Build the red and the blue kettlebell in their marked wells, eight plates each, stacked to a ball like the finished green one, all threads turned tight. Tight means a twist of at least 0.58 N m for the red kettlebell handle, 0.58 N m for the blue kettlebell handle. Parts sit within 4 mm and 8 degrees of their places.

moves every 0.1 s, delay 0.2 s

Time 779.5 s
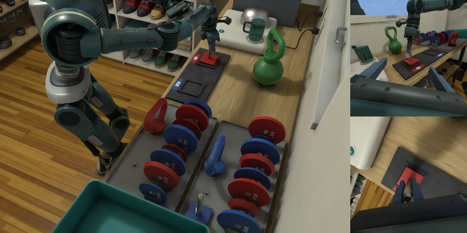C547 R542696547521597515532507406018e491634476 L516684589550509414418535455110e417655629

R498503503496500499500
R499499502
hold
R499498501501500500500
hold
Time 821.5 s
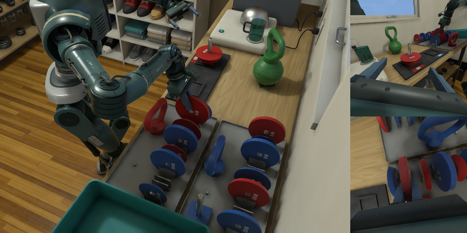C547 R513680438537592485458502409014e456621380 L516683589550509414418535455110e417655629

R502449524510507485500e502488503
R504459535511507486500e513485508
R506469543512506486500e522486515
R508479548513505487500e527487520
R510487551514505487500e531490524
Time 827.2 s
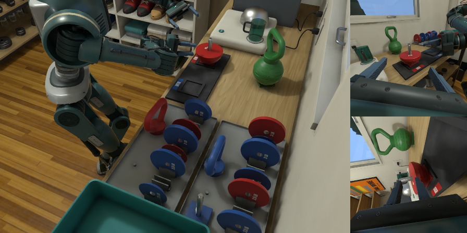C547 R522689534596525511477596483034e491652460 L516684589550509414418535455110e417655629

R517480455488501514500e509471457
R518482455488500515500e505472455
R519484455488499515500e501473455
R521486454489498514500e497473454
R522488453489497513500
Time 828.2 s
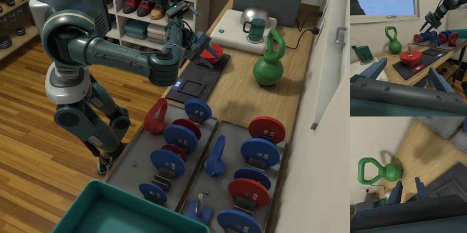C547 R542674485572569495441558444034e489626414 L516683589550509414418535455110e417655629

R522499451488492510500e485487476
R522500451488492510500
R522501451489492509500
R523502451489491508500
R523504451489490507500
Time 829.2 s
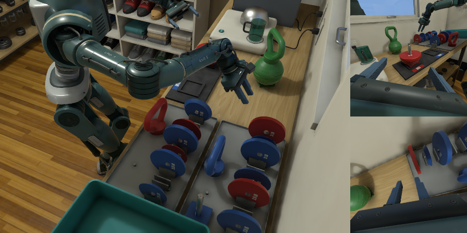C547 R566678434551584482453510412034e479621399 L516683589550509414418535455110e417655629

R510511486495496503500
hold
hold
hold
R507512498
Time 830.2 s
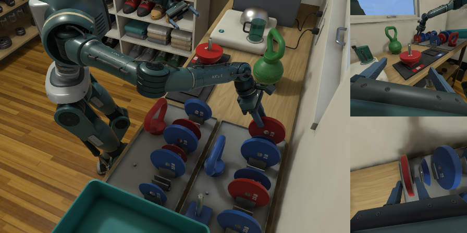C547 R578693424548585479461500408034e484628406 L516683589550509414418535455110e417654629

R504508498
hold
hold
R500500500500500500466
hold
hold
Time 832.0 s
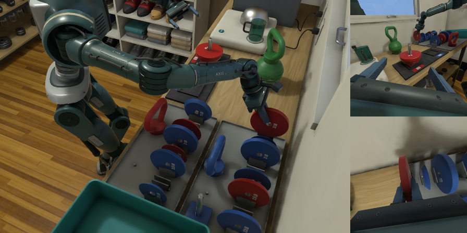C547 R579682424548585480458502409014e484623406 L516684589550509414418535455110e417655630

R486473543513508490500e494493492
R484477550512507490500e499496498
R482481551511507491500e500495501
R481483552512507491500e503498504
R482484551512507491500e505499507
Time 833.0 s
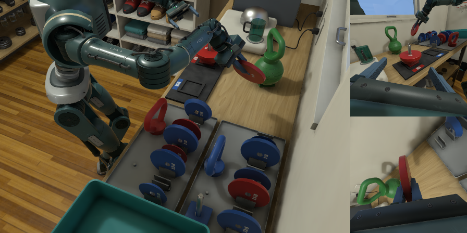C547 R563665472571571499445554436014e485620408 L516684589550509414418535455110e417655629

R480490551512505488500
R480491550513504487500
R480494550513504487500
R481496550512503487500
R481496550512503487500e510513539
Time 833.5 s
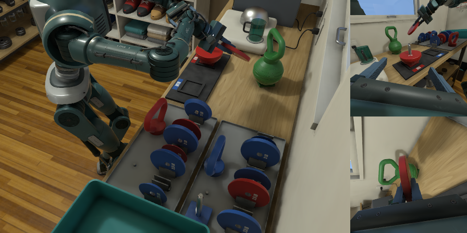C547 R553662499583555506453576455014e492625422 L516684589550509414418535455110e417655629

R481498550512502486500e508514542 Le500499500
R481500550512501485500e506516544
R480505549512500486500e502523545
R483502548513500485500e498522545
R483509545513499485500e495522542
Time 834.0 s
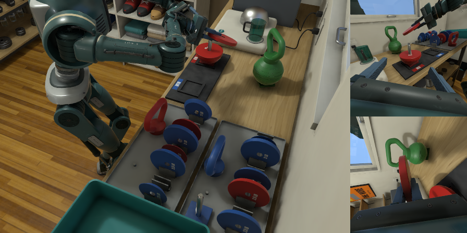C547 R543664526594533512471592476014e496634445 L516684589550509414418535455110e417656629

R485515541513498485500
R488521533512498485500
R491524525511498485500
R494516513507498490500
hold
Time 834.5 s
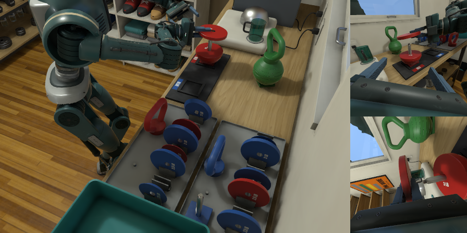C547 R537674546598506519494600498014e491649464 L516684589550509414418535455110e417655629

hold
R500496499
R500498500
R500504501
R500512501500501498500
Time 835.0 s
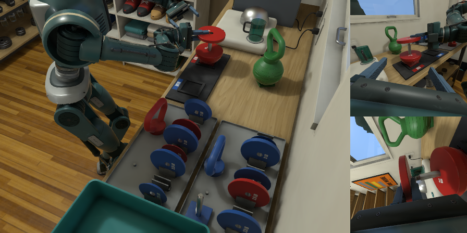C547 R536676547598504520496600500014e490650465 L516684589550509414418535455110e417655629

R499516501
R499516500e496506507
R499518500e495508506
R500519500e494511506
R499513499
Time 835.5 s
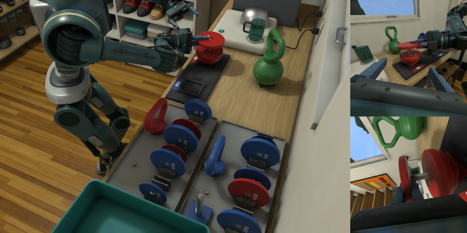C547 R536685547598503519497600500014e488655467 L516684589550509414418535455110e417655629

hold
hold
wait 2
R500496500
R500498500500500499520
hold
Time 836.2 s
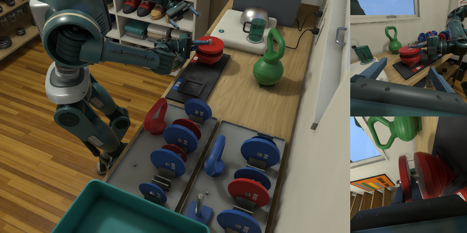C547 R536690547598504519496600499014e487657468 L516684589550509414418535455110e417655629

hold
hold
R494499499
R485499497
R470499494
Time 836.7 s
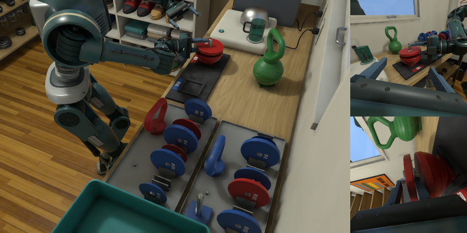C547 R536689547598504519496600499035e487657468 L516684589550509414418535455110e417655629

R455500492
R457501487497501502500e499504495
R469500480493502508500
R483498468489502513500
R495495455488502514500
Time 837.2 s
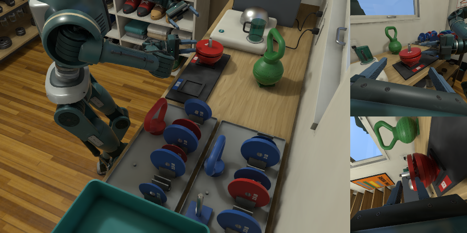C547 R520689542598509518492600495034e487658464 L516683589550509414418535455110e417655629

R502493447489501514500e513480451
R505492445490500513500e510477448
R506492445490500512500e506476446
R507492445490500511500e501475445
R507492445490499511500
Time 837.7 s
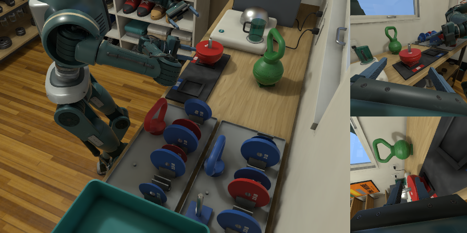C547 R520685516593534513469592477034e492648439 L516684589550509414418535455110e417655629

R507493445490498511500
R507493445490498511500
R507493445490498511500
R507494445490497510500e472474448
R507495445490497509500e468476452
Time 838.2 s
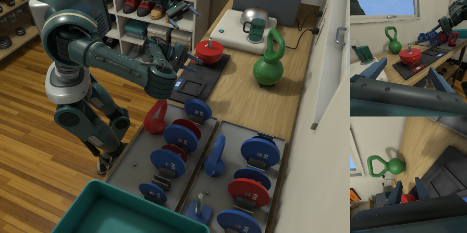C547 R524681486584554508454579459034e485635409 L516684589550509414418535455110e417655629

R508496445490497509500e464480455
R508496445490497509500e461485459
R507496444490496508500e459489463
R507497444490496508500
R508498444490496507500
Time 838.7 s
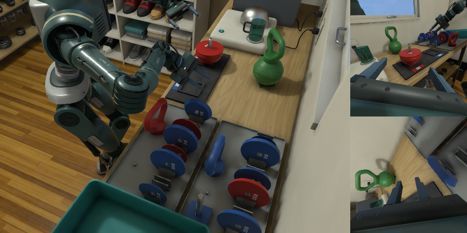C547 R528678457574567502445562443034e465625386 L516683589550509414418535455110e417655629

R508498445490496507500
R507499445490495506500
R507499444490495506500
R508500444490495506500
R508499444490495506500
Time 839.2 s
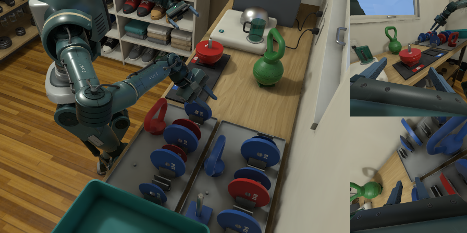C547 R532677428565576495444544429034e446625375 L516683589550509414418535455110e417655629

R508499445491495506500
R508499444491494506500
R509500445490494506500
R509502445490494506500
R511504445490493507500
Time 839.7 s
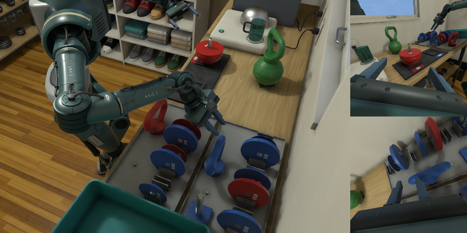C547 R536677398558581488448525418034e437625372 L516683589550509414418535455110e417655629

R512507446490493507500
R514511448490492506500
R516515450490492506500
R513514461492494505500
R507507481
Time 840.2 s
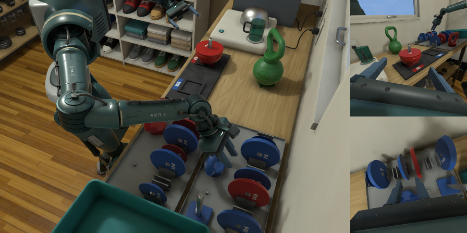C547 R543682370550585481458504410034e441625374 L516683589550509414418535455110e417655629

R502502496498499501500
hold
R500500501
R503506499
R510516495
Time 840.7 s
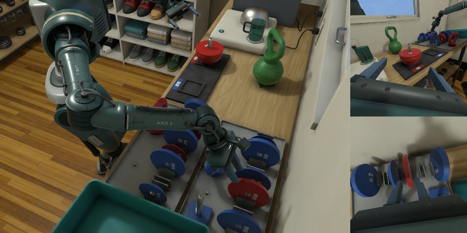C547 R545684365548585479460499408034e444625375 L516683589550509414418535455110e417655629

R515524493
R516526493
R513523494500500499500
R509517496
R506510498
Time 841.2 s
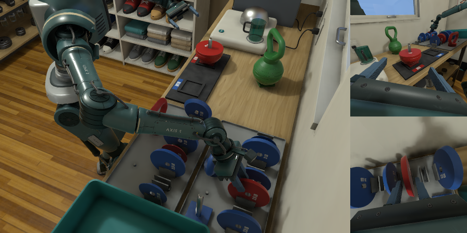C547 R551695362548585479460499408034e452628378 L516684589550509414418535455110e417655629

R503504499
hold
hold
R500500500500500500466
hold
hold
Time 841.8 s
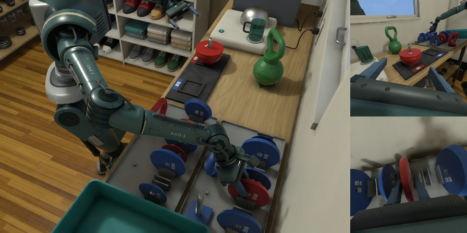C547 R553698361549585479460500408034e454628379 L516683589550509414418535455110e417655629

hold
hold
R500500501
hold
hold
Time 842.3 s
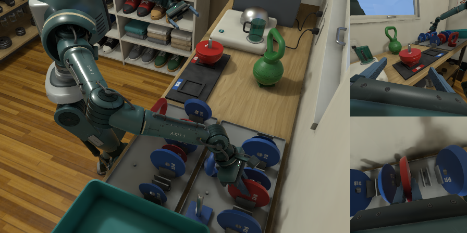C547 R553698361548585478460499408014e455628379 L516683589550509414418535455110e417655629

R500489500
R500478500
R501462500
R499449502500501498500
R496443507502505497500
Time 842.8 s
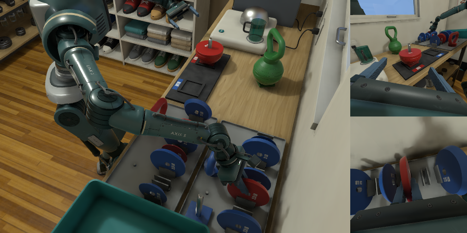C547 R553693361547586479460499408014e453627378 L516684589550509414417535456110e417655629

R493443513505508495500
R490449526507510494500
R488457537508510494500
R488466547508509493500
R489473552508508493500
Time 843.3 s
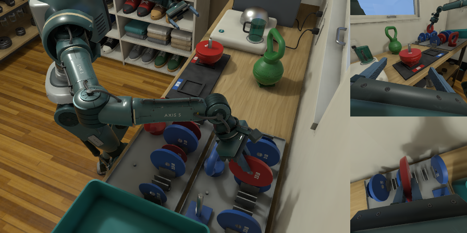C547 R549669369548585480449508414014e446624375 L516683589550509414418535456110e417655629

R489480555509508493500
R491484556509507493500
R492488558510506493500
R494490559510506493500
R495492559510505493500e511495504 Le500500500
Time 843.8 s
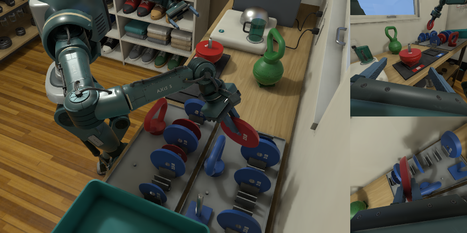C547 R544659396554583486439527425014e445623375 L516684589550509414418535456110e417655629

R496493558509505492500e514494506
R497494558509505492500e518496508
R496497558510505492500e520497510
R497498557510504492500
R497498557510504492500
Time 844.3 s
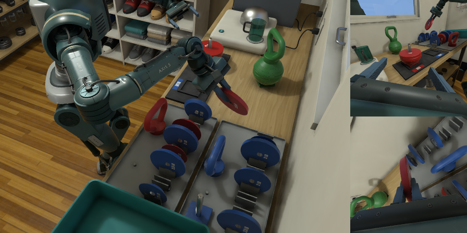C547 R542658426563578494437546438014e454621379 L516684589550509414418535455110e417655629

R497498557510504491500
R497498557509504491500
R497498556509504490500
R496497557509503490500
R496498556509503490500e533502534
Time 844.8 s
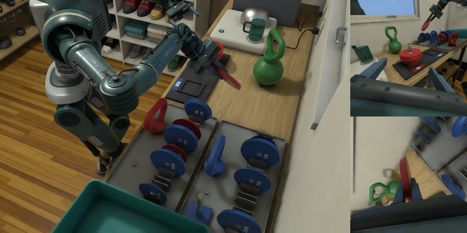C547 R541659456573569502440564452014e469622389 L516684589550509414418535455110e417655629

R496498556509503489500
R496499555509503489500
R496500556509502489500
R496500556508502488500
R496500556508501487500e522513552
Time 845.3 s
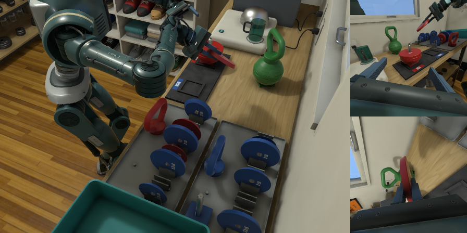C547 R539660486583555507450580468014e486626410 L516684589550509414418535455110e417655629

R496502555508501487500e517516551
R496503555509500487500e512518552
R496506554509500486500e508518551
R497508554508499486500
R497512552508499486500
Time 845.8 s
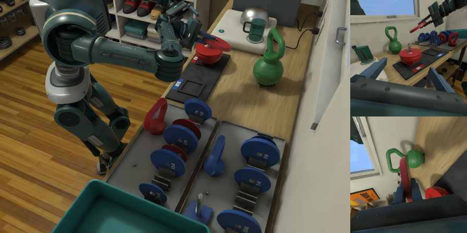C547 R538663516593535512467593482014e495635438 L516684589550509414418535455110e417655629

R497515551508498485500
R497521547508498484500e489526548
R497522542508498485500e486524543
R497515525505498490500e490515526
R498504508
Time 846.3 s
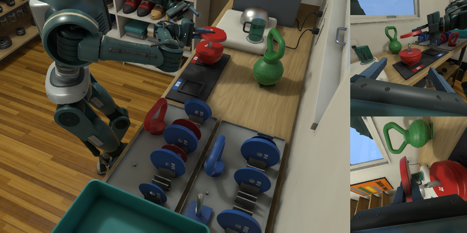C547 R537673543598509517491600497014e491649463 L516684589550509414418535455110e417655629

R501497498
hold
R501498499
R500504499
R500510498499500498500
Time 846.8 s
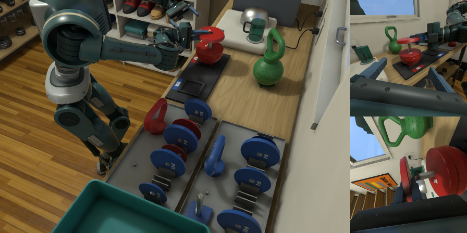C547 R536676547598504519496600499014e490650466 L516684589550509414418535455110e417655629

R500513499
R500513499
R499515500
R499516500
R500512499
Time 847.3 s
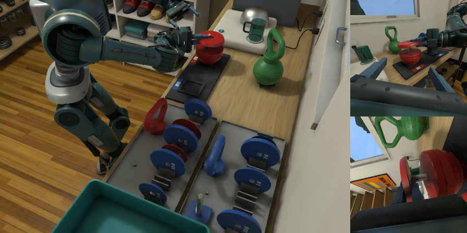C547 R536683547598504519496600499014e488654467 L516684589550509414418535455110e417655629

hold
hold
R501497499501500498510
R501497499501500498508
hold
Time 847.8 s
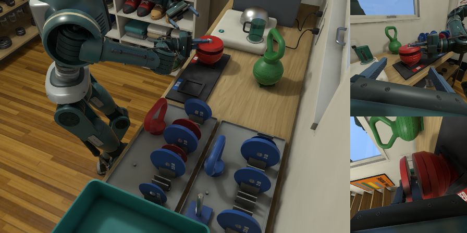C547 R536688547598504519496600498014e487656467 L516684589550509414418535455110e417655629

R500499499
R499499498
R491499497
R480499495e500501498
R466500494e499503498
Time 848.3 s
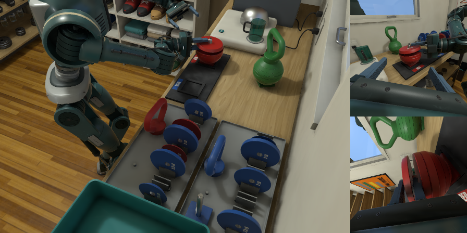C547 R535687547598503519497600499023e487656467 L516684589550509414418535455110e417655629

R458501492499499500500e499504497
R461502489494498505500
R471502485490497510503
R482502475487496513500
R488500465486495513505
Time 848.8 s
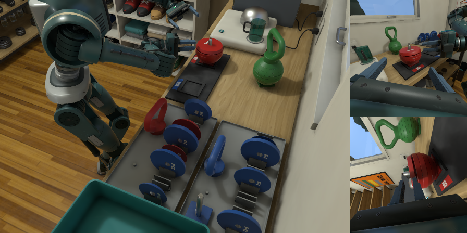C547 R519687541597511521491599492023e488656462 L516683589550509414418535455110e417655629

R493496457487495513500e512478455
R495495453487495513500e509475451
R497495450487495513500e505473447
R498496449487495513503e500472445
R498496449487495513500e495470445
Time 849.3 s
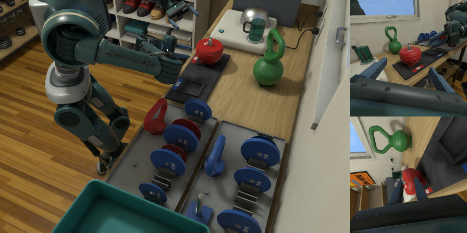C547 R515685519589538524471590467028e493645439 L516684589550509414418535455110e417655629

R498495450486494513500
R499496450487494513500
R499496450487495513500
R499496450487495512500
R498496450487495512503
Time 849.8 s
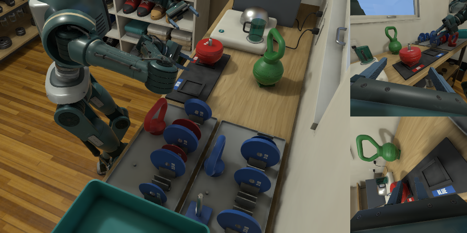C547 R514683493575562521457571444031e486630410 L516683589550509414418535455110e417655629

R497497449487495513500e465478457
R496497448487495512500e464480463
R494497447486495512500e462488465
R491498447486494512500e461496470
R488498446486494512500e460501473
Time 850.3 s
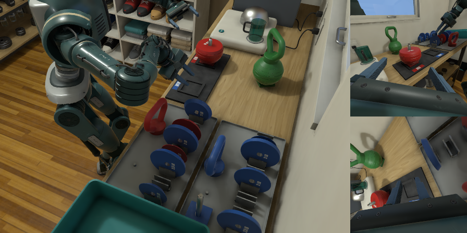C547 R512680465558581510450545426034e467620388 L516683589550509414418535455110e417655629

R486497446486494511500
R483498446486494510500
R482502449486493510500
R485508456485492508500
R490513466485492506500
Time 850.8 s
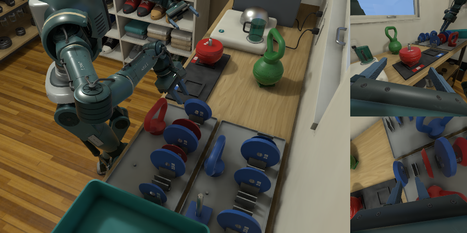C547 R504680437541591494454515413034e445623375 L516683589550509414418535456110e417655629

R495511481490495504500
hold
hold
R500500500
R501502499
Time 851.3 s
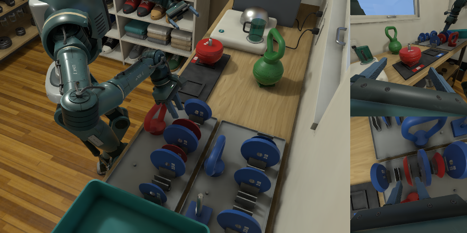C547 R502684428536592484460500408034e442624374 L516684589550509414418535455110e417655629

R505512497
R510523496500501499500
R512528495
R511526495
R508521496
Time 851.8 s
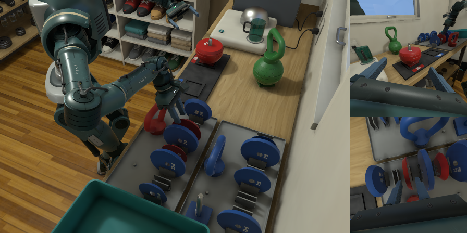C547 R505692427537592484459500409034e444625374 L516683589550509414418535455110e417655629

R506515498
R503508499
hold
R500500500
R500500500500500500466
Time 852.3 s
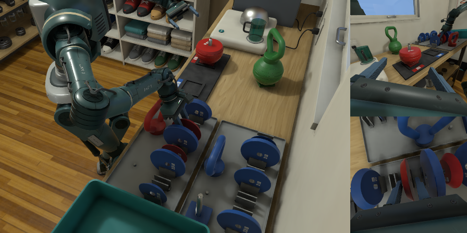C547 R508699425537592484459500409034e446625375 L516683589550509414418535455110e417655629

hold
hold
hold
hold
hold
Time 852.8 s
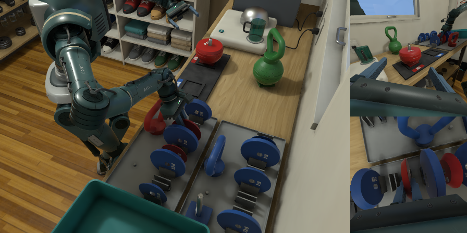C547 R508699425537592484459500409014e446625375 L516683589550509414418535455110e417655629

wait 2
R500489500
R500477500
R501463500
R500454502500501498500
R502450508505503494500
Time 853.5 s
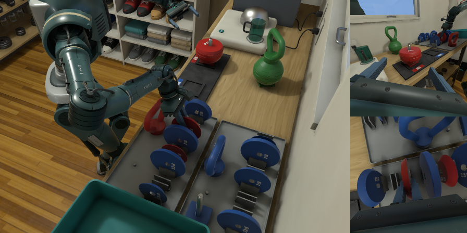C547 R507691425536592484459500409014e444625375 L516684589550509414418535455110e417655629

R505452517510505490500
R508457530512506488500
R510463541513506487500
R512471549513505487500e528484512 Le500501500
R513476552512505488500
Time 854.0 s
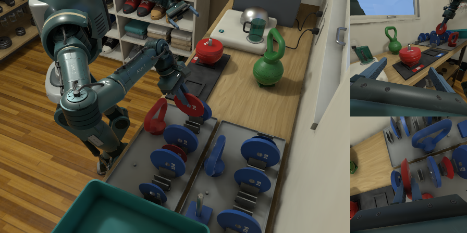C547 R510669437549587496453522414014e445622375 L516683589550509414418535455110e417655629

R513481554512505489500
R513486555513505489500
R514490555514505488500
R514493555514505488500e541493535
R514496555514505488500e541497540
